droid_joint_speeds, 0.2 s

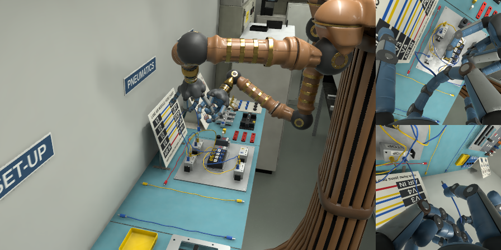R joints 20 -4 -3 121 51 -97 -62, 575 -156 307, 38 69 -61, 28 54 79, 0, tips 0 29 136, 30 0 178, 0 -24 90, -30 1 179. L joints 21 94 -111 101 -86 50 -29, 625 -102 377, 0 -33 -94, -29 -90 32, 0, tips 0 7 163, 124 0 174, 1 -7 162, -116 0 177. Torso joints 654. Base. Camera 252 1447 1071, 22 -87 -44, -97 -26 2

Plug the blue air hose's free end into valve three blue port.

[-0.01, -0.11, 0.01, 0.25, -0.01, -0.10, 0.10, 1.00, 0.000, 0.000, 0.000, 0.000, 0.000, 0.000, 0.000, 0.000, 0.000, 0.000, 0.000, 0.000, 0.00, -0.01, 0.00, -0.02, 0.00, 0.00, -0.02, 1.00, 0.000, 0.000, 0.000, 0.000, 0.000, 0.000, 0.000, 0.000, 0.000, 0.000, 0.000, 0.000, 0.000, 0.000, 0.000, 0.00]
